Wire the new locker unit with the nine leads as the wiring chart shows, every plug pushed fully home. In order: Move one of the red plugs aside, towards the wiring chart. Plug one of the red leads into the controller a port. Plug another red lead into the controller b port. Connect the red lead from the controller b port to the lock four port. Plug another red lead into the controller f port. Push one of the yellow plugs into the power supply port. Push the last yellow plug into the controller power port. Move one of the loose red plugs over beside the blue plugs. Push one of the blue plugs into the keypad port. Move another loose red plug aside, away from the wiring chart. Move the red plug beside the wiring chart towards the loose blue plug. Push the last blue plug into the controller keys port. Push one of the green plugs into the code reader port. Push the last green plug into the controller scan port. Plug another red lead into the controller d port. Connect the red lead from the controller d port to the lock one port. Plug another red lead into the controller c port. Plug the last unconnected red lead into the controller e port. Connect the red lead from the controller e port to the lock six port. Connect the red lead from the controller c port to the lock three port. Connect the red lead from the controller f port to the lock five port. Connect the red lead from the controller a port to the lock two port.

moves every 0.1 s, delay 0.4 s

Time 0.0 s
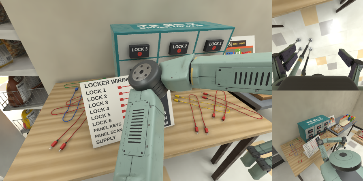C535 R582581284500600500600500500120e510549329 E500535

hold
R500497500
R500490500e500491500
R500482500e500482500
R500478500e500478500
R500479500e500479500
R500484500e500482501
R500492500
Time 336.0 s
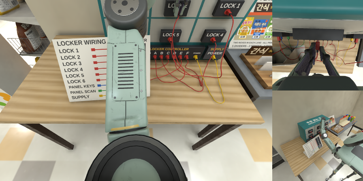C553 R547559406499598520600500502012e495536329 E500553

R500502503502500500500
R500499501498500500500
hold
hold
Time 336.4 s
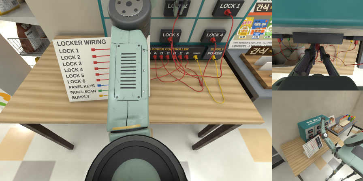C553 R548560408499598522600501502012e497537330 E500553

hold
R500500501500500500512
hold
hold
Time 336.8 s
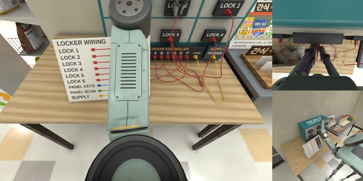C553 R547560407499598520600501502012e498536330 E500553

hold
hold
hold
R500493497
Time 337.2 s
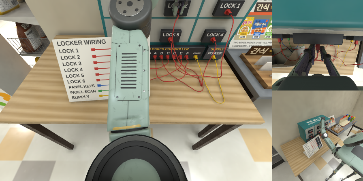C553 R547560408499598520600501502019e498536330 E500553

R501482494
R501476489502500499506e496486492
R500478483505500497500e475485490
R499484478510501494500e453492490
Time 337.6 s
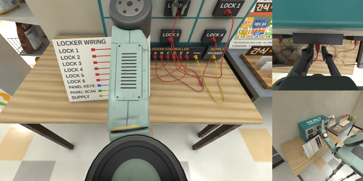C553 R547559407499598520600501502024e498536330 E500553

R500490473514501491500e441504492
R500493470516501490500e441514493
R501493466516501489500e447518493
R503491456513501490500
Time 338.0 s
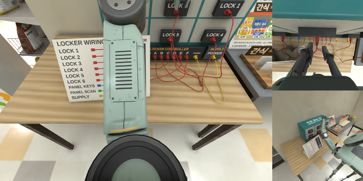C553 R548550402502596526600498502030e494532327 E500553

R504490449510501491500
R505490447509502492500
R505491450507501493500e478499486
R504493462504501495500
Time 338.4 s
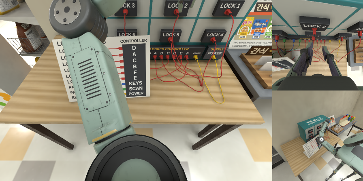C553 R548547387516586548599483498030e470536323 E500553

R503496476502501497500
R502499490
hold
hold
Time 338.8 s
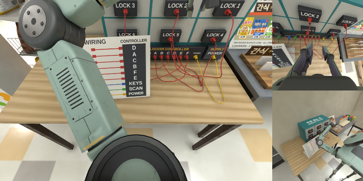C553 R551543366525577559596474493030e456537317 E500553

R500500500500500500500
hold
hold
hold
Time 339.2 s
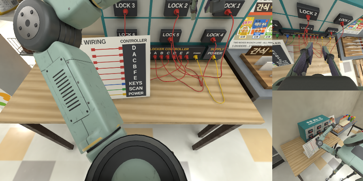C553 R551542362527576559596472492030e455537315 E500553

hold
hold
hold
hold
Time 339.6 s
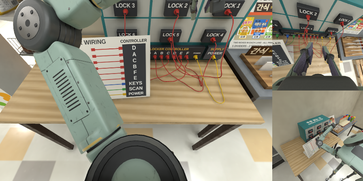C553 R551542361527576560596472492030e455537315 E500553

hold
hold
hold
hold
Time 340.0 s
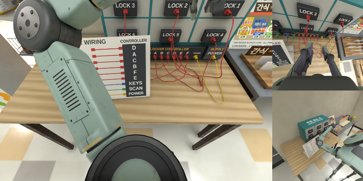C553 R551542362527576560596472492030e455537316 E500553

hold
hold
hold
hold
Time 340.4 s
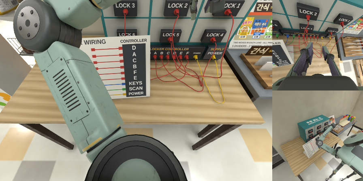C553 R551542362527576560596472492030e455537316 E500553

done
